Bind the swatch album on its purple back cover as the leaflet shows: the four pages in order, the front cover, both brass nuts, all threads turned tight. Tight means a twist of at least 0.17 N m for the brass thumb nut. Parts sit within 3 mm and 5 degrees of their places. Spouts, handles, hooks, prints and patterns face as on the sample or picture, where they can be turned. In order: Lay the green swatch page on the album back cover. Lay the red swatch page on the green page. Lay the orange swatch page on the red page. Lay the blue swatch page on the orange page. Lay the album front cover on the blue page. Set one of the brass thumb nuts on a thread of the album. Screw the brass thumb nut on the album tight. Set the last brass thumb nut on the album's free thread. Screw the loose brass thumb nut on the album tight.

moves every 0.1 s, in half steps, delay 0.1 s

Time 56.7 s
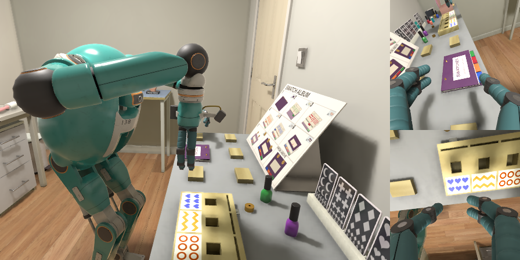C518 R496563381500600500490500401040t500471645i512528646m488528646e427520359 L501574494507544410408537510083t500551646i512451647m488451647e471541617

B501492509
B501487516
B502482521
R500500500 B502477526
B503472531
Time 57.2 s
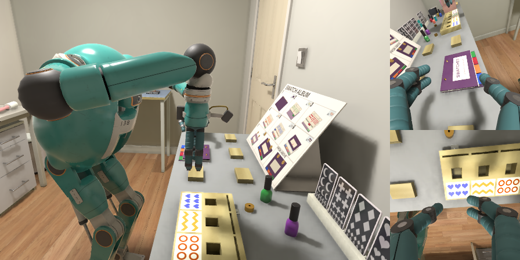C518 R501563380500600500495500400040t500471645i512528646m488528646e431520356 L500574493512543411407537506083t500551646i512451647m488451647e465541615

B504469535
B504467538
B504465540
B504464541
B504465541
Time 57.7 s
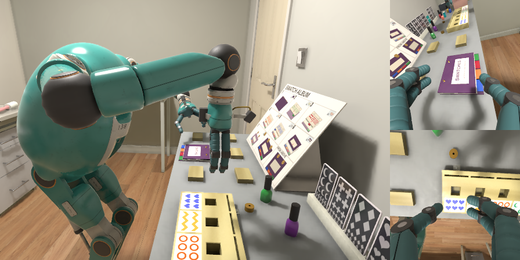C518 R514563378500600500510500400040t500471645i512528646m488528646e448520344 L497574490524543413407537492083t500551646i512451647m488451647e447541606

B504466540
B504467538
B503469535
B503473531
B503477527
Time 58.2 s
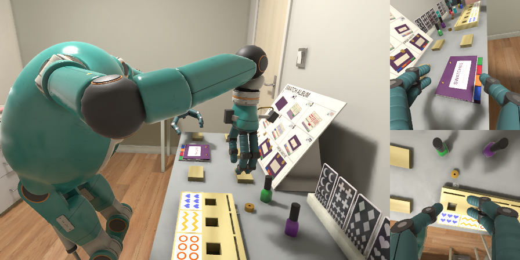C518 R528563378500600500524500403040t500471645i512528646m488528646e468520335 L495574486537544418409537479083t500551646i512451647m488451647e428541593

B502482521
B501487515
B501492509
hold
hold
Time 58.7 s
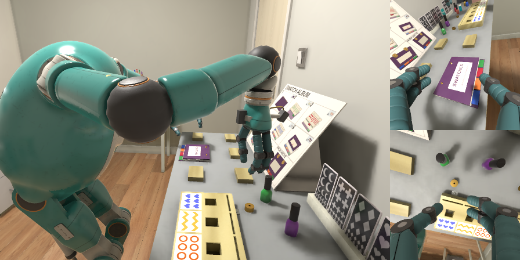C518 R534563379500600500530500405040t500471645i512528646m488528646e479520332 L495574485542544420411537473083t500551646i512451647m488451647e419541586

hold
hold
hold
hold
hold
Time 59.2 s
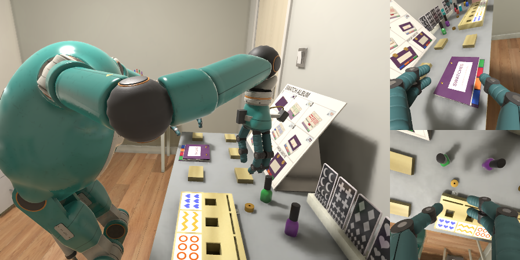C518 R534563379500600500530500405040t500471645i512528646m488528646e479520332 L495574485542544420411537474083t500551646i512451647m488451647e419541586

R501510501500502500500 L500508500t500493500i500505500m500505500
R506524503500506500500t500505499i500496499m500496499 L500518500500502500500i500512500m500511500
R510546505500508500500t500502500i500498500m500498500 L500532500500506500500t500493500i500511500
R514562506500510500500t500506499i500495499m500495499 L500540500500506500500t500493500i500505500m500505500
R514570509500510500500t500499501i500501501m500501501 L500534500500506500500t500501500i500502500m500502500
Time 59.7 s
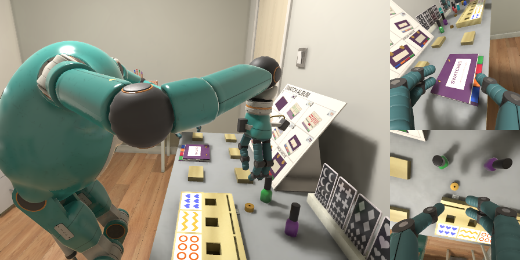C518 R535570380500600500525500403035t500474645i512526646m488526646e479523332 L495579485540543419410537476066t500543646i512460647m488460647e419544585

R514568509500510500500i500501501m500501501 L499524501t500488498i500512498m500512498
R510552505500508500500 Lt500497500i500503500m500503500
R503530500500506500500t500499500 L501504501t500486498i500509499m500509499
R500514500 Lt500503501i500495501m500495501
L500500500t500504500
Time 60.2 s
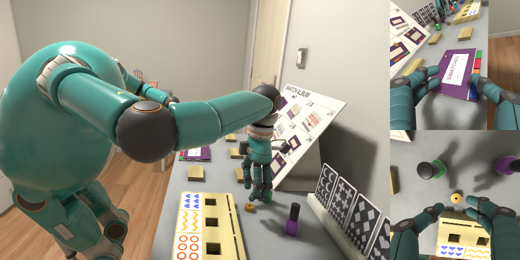C518 R537584381499600500518500402036t500473646i512526647m488526647e480530334 L495583485538544418410537478047t500533645i512468646m488468646e419548584

R500500500
Lt500503500
Rt500504500i500496500m500496500
R500504500t500503499i500497499m500497499
R500510500500502497500t500503500i500496500m500496500
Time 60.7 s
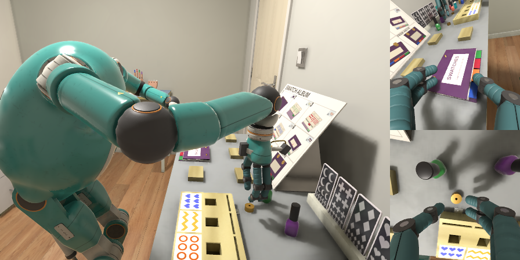C518 R537584381499600500518500402033t500475645i512524647m488524647e480530334 L495583485538544418410537478059t500539645i512463647m488462647e419548584

R500522500t500502499i500497499m500497499
R499530499t500505499i500496499m500496499
R500534500t500501500i500499500m500499500
R500532500t500503500i500497500m500497500
R500524500t500498501i500501501m500501501
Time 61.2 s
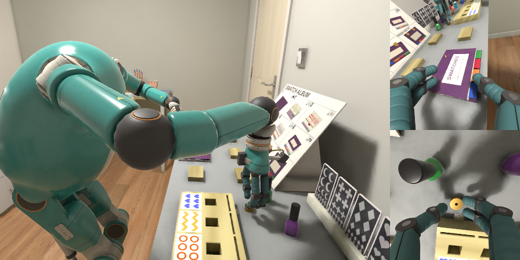C518 R537591381500600500517500402025t500479645i512521646m488521646e479532334 L495583485538544418410537478059t500539645i512462647m488462647e419548584

R500514500
R500508500i500502500m500502500
hold
R500500500
Rt500504500i500496500m500496500
Rt500505500
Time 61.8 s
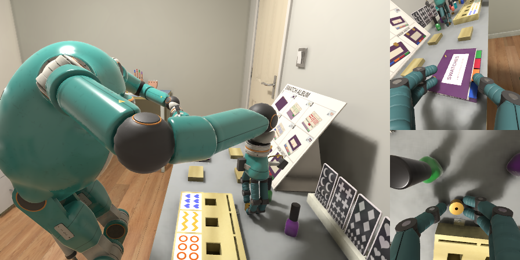C518 R537594381501600500517500402027t500477645i512522646m488522646e479534334 L495583485538544418410537478059t500539645i512462647m488462647e419548584

Ri500495500m500495500
Rt500501500i500499500m500499500
Rt500504499i500497499m500497499
Rt500507497i500495498m500495498
hold
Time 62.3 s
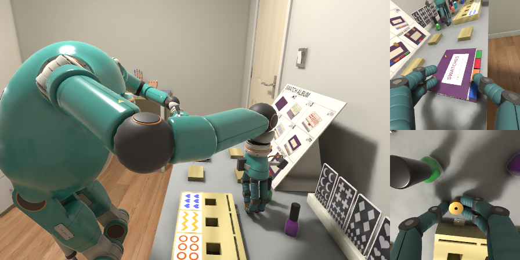C518 R537594381501600500517500402019t500481645i512517646m488518647e479534334 L495583485538544418410537478059t500539645i512462647m488462647e419548584

Rt500506498m500494498
hold
Rt500504499i500497500
Rm500495499
R500498500500498500500 Lt500496500i500504500m500504500
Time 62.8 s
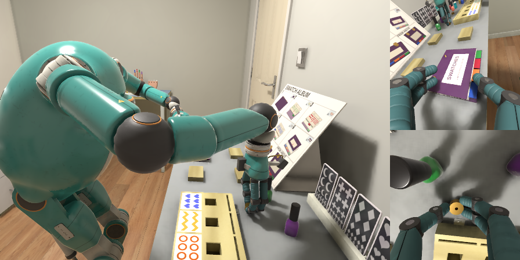C518 R537594381501600500517500402016t500483645i512516646m488517646e479534334 L495583485538544418410537478059t500539645i512462647m488462647e419548584

R500488500500486500500i500497499 Lt500488500i500512500m500512500
R500472500500474500500 Lt500488500i500512500m500512500
R500448500500464500500 L500502500t500488500i500513500m500513500
R498428504500458500500 L500504500t500488500i500513500m500513500
R495428524500452500500 L499506501t500488500i500513500m500513500
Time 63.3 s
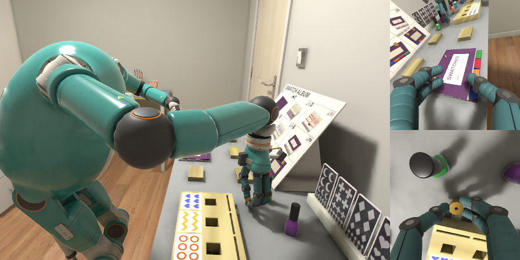C518 R537588381501600500534500406016t500483645i512515646m488517647e479531334 L495583485538544418410537478035t500527646i512474647m488474647e419548584

R488444549499446501500 L499506501t500497499i500503499m500503499
R483468576499442501500 L500508500t500487495i500511496m500511496
R479490595501438501500t500506498i500496499m500493498 L500510500t500498499i500503499m500503499
R476498607501434501500t500505499i500497499m500494498 L499510501t500487496i500511497m500511497
R476500609500432500500 L499508501t500481490i500516493m500516493
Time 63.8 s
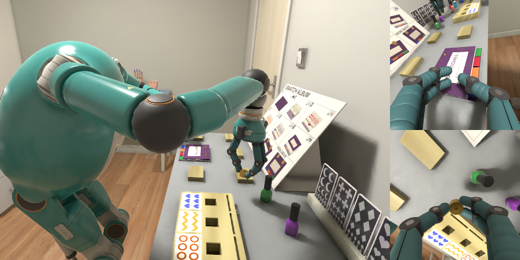C518 R534575394501600500572499431016t500483645i512515646m488517647e486528341 L495585485538544418410537478009t500513643i512487645m488487645e418549584

R477500608500432500500e541492565 L499508501t500503502i500498501m500498501
R477500608501430501500e540486570 L500508500t500498500i500503500m500503500
R476498607501430501500 L501506501t500511506i500492504m500492504
R474502608499428501500 L501504501501500501500t500500501i500500501m500500501
R476500607500430500500 L500502500t500506503i500495502m500495502
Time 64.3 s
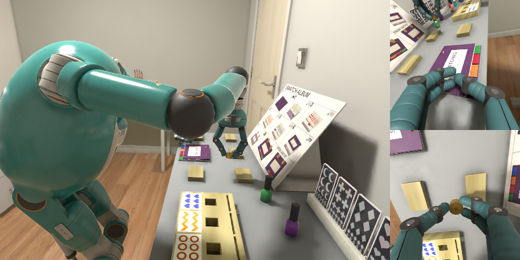C518 R527575427500600500600500497016t500483645i512515646m488517646e497528360 L494588485538544418410537478000t500507642i512493644m488493644e418550583

R476500607501432501500 Li500497501
R476500607501434501500m500495499
R474500608501436501500
R476500607501440501500
R476500604500444500500
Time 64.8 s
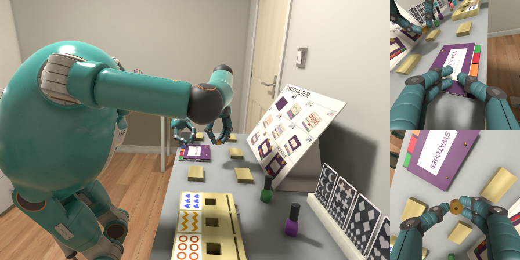C518 R521576456499600500582501558016t500483645i512515646m488517647e504527385 L494588485538544419410536478007t500513645i512489646m488489646e418550583

R479506590501450499500
R484514569503456500500
R491520538501462501500
R498520513500470500500 L500500500
R500514500501484499500
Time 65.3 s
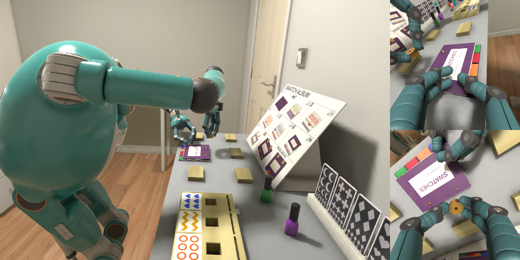C518 R516578477499600500551501586016t500483645i512515646m488517647e503527405 L494588485538544419410536478007t500513645i512489646m488489646e418550583

R499506499
hold
R500500500500500500500
hold
L500502500
L500506500
L500510500
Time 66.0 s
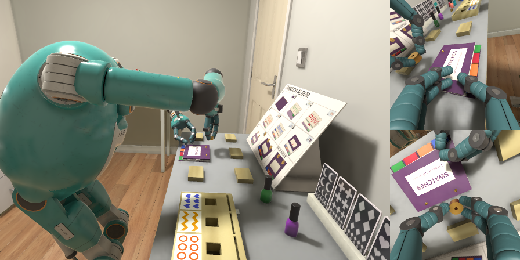C518 R516580478500600500541500591016t500483645i512515646m488517647e503527405 L494588485538544419410536478007t500513645i512489646m488489646e418550583

L500514500
L500514500
L500514500
L500516500
Lm500500501
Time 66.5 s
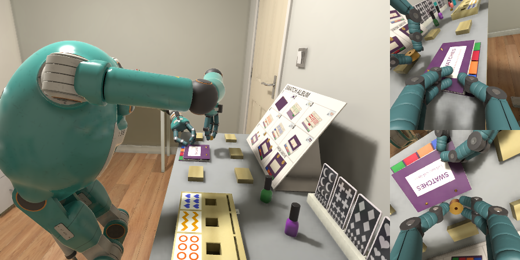C518 R516580478500600500541500591016t500483645i512515646m488517647e503527405 L494590485538543418410537478007t500513645i512489646m488488646e417552582

hold
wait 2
R501502501 L501518501t500501500
R499508501 Lt500502501m500500502
R496516504
R493520507
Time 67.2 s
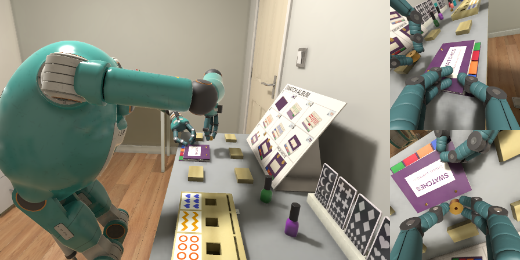C518 R515581478500600500541500591016t500483645i512515646m488517647e503528405 L494590485538543418410538478007t500512645i512489646m488488646e417553582

R491522505
R491520505 L500518500
R496516504 L500516500
R497512503
hold
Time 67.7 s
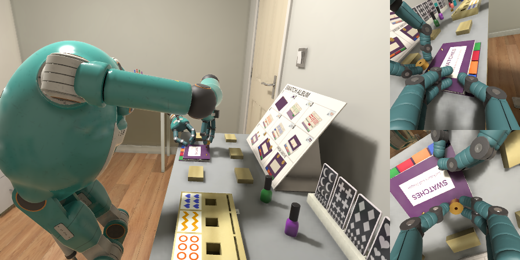C518 R513586479500600500541500591016t500483645i512515646m488517647e502531406 L494590485539543418410538477007t500513645i512489646m488488646e417553582

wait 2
Lt500502501
R503500500
Lm500499502
R504500502
hold
R503500500
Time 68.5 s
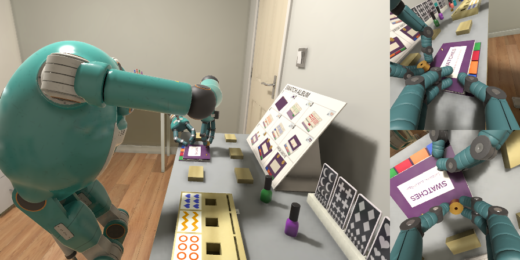C518 R513587479500600500541500591016t500483645i512515646m488517647e502531406 L494590485539543418410538478007t500513646i512489646m488489647e417552582

Lt500502500m500498501
R501502499
R500506500
R499510499
R499510499
R501512499
R503512500 Lm500498502
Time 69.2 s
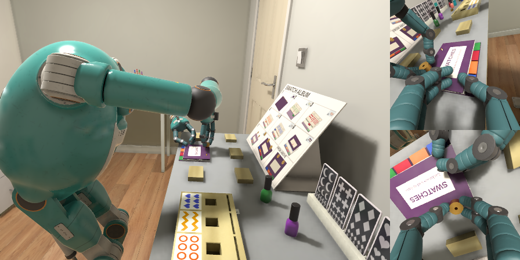C518 R512588479500600500541500591016t500483645i512515646m488517647e502532406 L494590485538543418410538478007t500513645i512489646m488488646e417552582

R503500500m500494498
Rt500507497m500493497
R503498500 Lt500503501
hold
Rt500506498i500497499
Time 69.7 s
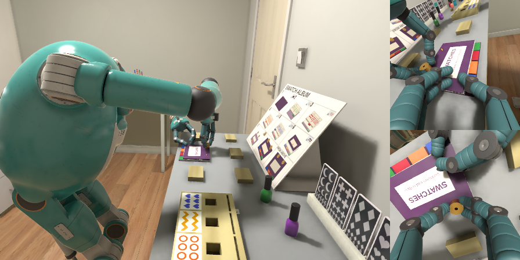C518 R513589479500600500541500591016t500483645i512515646m488517647e502532406 L494590485538543418410538478008t500513645i512489646m488488647e417552582

hold
Rt500505498
R501500501i500498499m500494498
hold
R503502500
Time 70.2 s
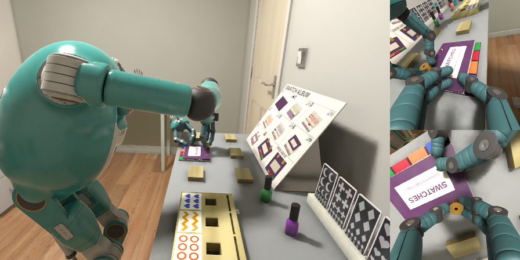C518 R513589479500600500541500591016t500483645i512515646m488517646e502532406 L494590485538543418410538478008t500513645i512489646m488488647e417552582

R503506500
R503510500
R501514501 Lt500502502m500497502
R500500500i500497500m500493498 L500518500
Rt500506499i500498500
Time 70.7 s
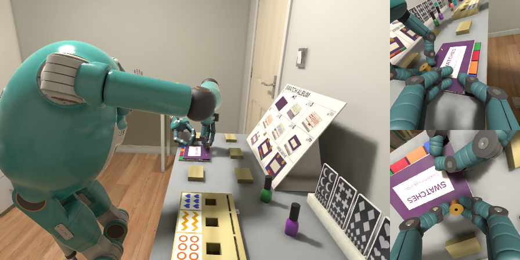C518 R513590479500600500541500591015t500483645i512514645m488517646e502532406 L494590485538543418410538478008t500513645i512489646m488488647e417552582

Lm500498501
Rt500506498
R503500500 Lt500504501
hold
Rt500504498i500499499m500494498
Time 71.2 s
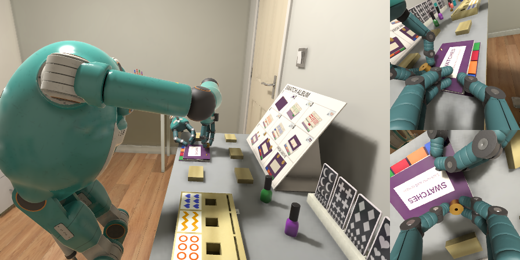C518 R513589479500600500541500591015t500483645i512514646m488517647e502532406 L494590485538543418410538478007t500512646i512489646m488487647e417553582

R501498499 Lm500499501
R500498497
R501504499t500505499 Lt500505501
R501510499
R501512499
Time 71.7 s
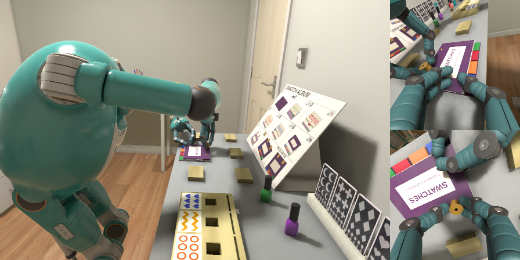C518 R512589479500600500541500591016t500483645i512515646m488517646e502532405 L494590485538543418410538478007t500512645i512489646m488487647e417553582

R501512499
hold
R503498500t500506498i500497500m500493498 Lm500500501
hold
hold
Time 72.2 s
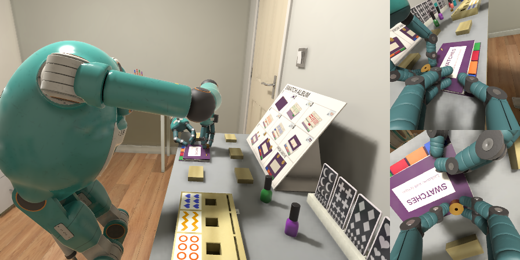C518 R512590479500600500541500591016t500483645i512515646m488517646e502533405 L494590485538543418410538478008t500513645i512489646m488487647e417553582

Lm500500501
hold
hold
R501502499499544499500 Lt500505502
R501502499499590499500i500497499 Lm500501501
R501502501499608499500m500492497
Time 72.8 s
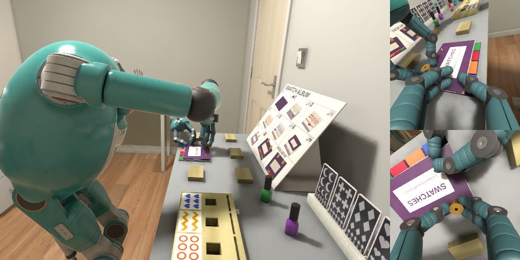C518 R512590479500600500552500585016t500483645i512515646m488517647e502533406 L494590485538543418410538478008t500513645i512489646m488487647e417553582

R503502500500608497500t500508497i500496498m500491497
R503502500500608497500t500509497i500495498e496520501
R503502500500608500500t500509496m500490496
R503502500500608500500 Lt500504502
R501500499499608499500
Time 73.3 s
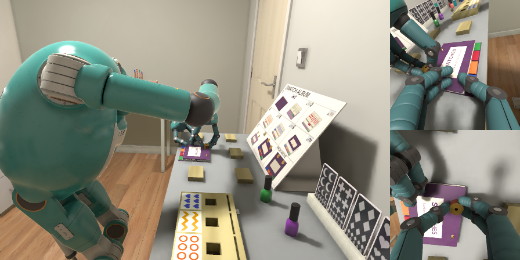C518 R512590480500600500600500501015t500484645i512514646m488517646e500537406 L494590485538543418410537477008t500513645i512489646m488487648e417553582

R500500500499608499500e493520504 Lm500501499
R501500501500608497500 Lt500505502
R501502501500608497500e499502501 Lm500502499
R501502501499608499500 Lt500506502
R503500500499608499500 Lm500503499
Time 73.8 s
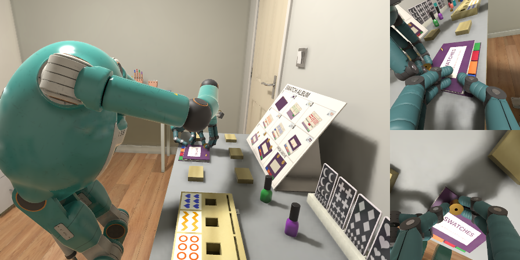C518 R513590480500600500553500415015t500484645i512514646m488517646e499540407 L494590485538543418410537478007t500512645i512489646m488486647e417553582

R501502501500608500500e500502500
R500502500501606499500e503494497
R501500499500608497500 Lm500504498
R500500500499608499500e500500500 Lt500507502
R501502501500608500500e501496501 L500518503
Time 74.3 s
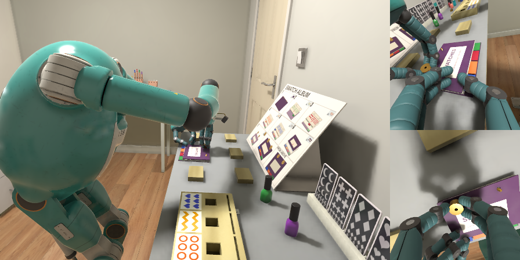C518 R513590479500600500455500411015t500483645i512514646m488517646e499541407 L494590485538543418410537478008t500512645i512489646m488487647e417553582

R503500500500608500500 Lt500507503
R500500500500608497500e500502500
R500502500500608497500e501498499 Lm500505499
R503500500499608499500
R501500501500608500500e501494499
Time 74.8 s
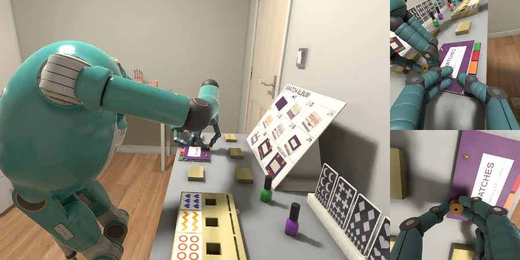C518 R513590479500600500400500491015t500483645i512514646m488516646e499540407 L494590485538543418410537478007t500512645i512489646m488487647e417553582

R500500500500608497500 Lt500507503
R500500500500608497500
R501500501500608497500t500507498i500496499m500493498
R503500500499608499500t500502499i500499499m500498499 Lm500505498
R501500499500600500500t500499500i500501500m500501500
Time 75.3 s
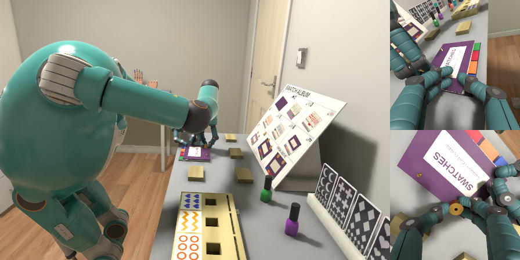C518 R513590479500600500432500574015t500483645i512514646m488516646e499542407 L494590485538543418410537478007t500512645i512489646m488487647e417553582

R503502500501562499500t500498500i500502500m500502500
R503502500499516499500t500497500i500503500m500503500
R503500500500458500500t500497500i500503500m500503500 Lt500508502m500505498
R504500502501412501500m500501500
R504502502500392503500i500503500m500501500
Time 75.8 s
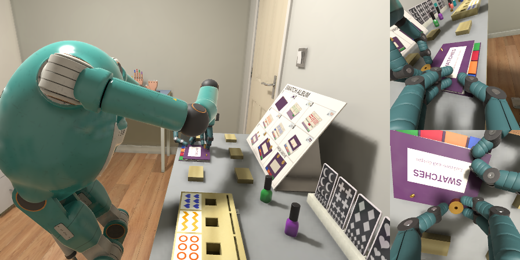C518 R513590479500600500470500595022t500480645i512518646m488520646e498544407 L494590485538543418410537478007t500513645i512489646m488488647e417553582

R504500502499390501500t500499500i500503500 Lm500505498
R501500501500390503500t500499500m500501500
R501500501500388503500t500499500 Lt500507503
R503502503501388501500t500499500i500501500
R501502504501388501500
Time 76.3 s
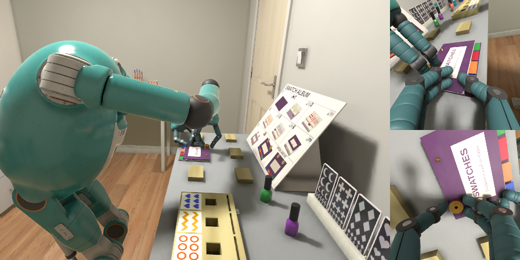C518 R513590479500600499403500524026t500478645i512521646m488521646e500538407 L494590485538543418410537478008t500513645i512489646m488488646e417553582

R500500503500390503500
R501500501500390503500 Lt500507503m500505499
R501500501500390503500
R501502501500390503500
R500502503501390501500 Lt500506502
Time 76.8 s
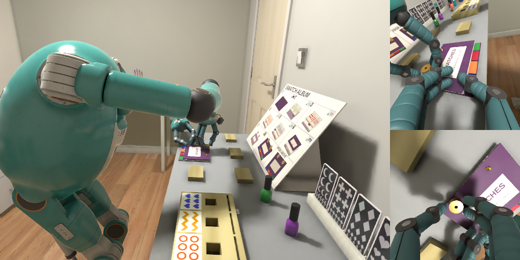C518 R513590480500600500431500428027t500477645i512521646m488521646e501533407 L494590485538543418410537478007t500513645i512489646m488488647e417553582

R499500501501390501500
R500500500500388500500
R500500500499388501500
R499502499500390503500
R500502500500390503500
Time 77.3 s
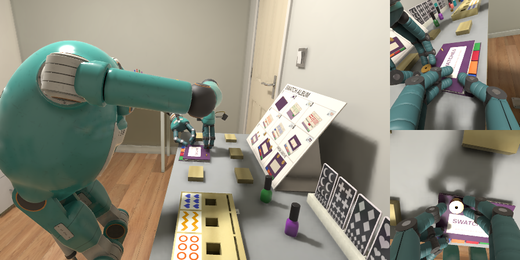C518 R513590480501600499528499404027t500477645i512521646m488521646e502530407 L494590485538543418410537478007t500513645i512489646m488488647e417553582

R500500500500388503500 Lm500504498
R499500499500388503500
R500500497500388503500
R503502497500390503500
R501502499500390503500
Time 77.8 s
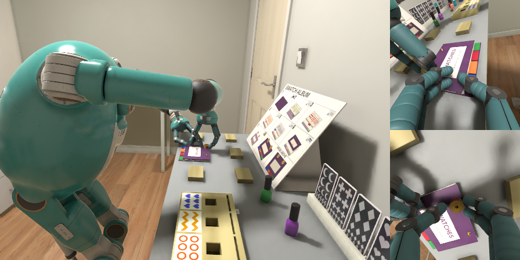C518 R512590479500600500594500466027t500477645i512521646m488521646e502527406 L494590485538543418410537478007t500513645i512489646m488488646e417553582

R501500499501390501500
R501500499501388501500
R504502499499390501500t500503500i500497500m500497500
R504502499499390501500t500504500i500496500m500496500
R503500500500396503500t500504500m500496500
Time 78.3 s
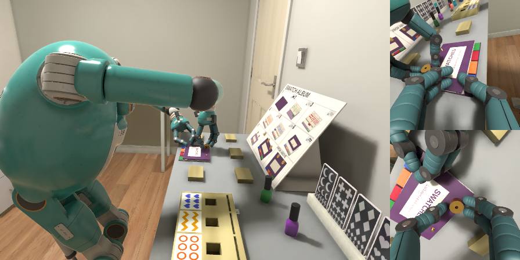C518 R512590479501600500570500572026t500478645i512521646m488521646e503525406 L494590485538543418410537478007t500513645i512489646m488488646e417553582

R503500500500436503500t500504500i500496500m500496500 Lm500505499
R503502500500478500500t500504500i500496500m500496500
R501502499500496500500t500502500i500499500m500499500
Rt500504498i500498499m500497499
Rt500505497i500497498m500496498
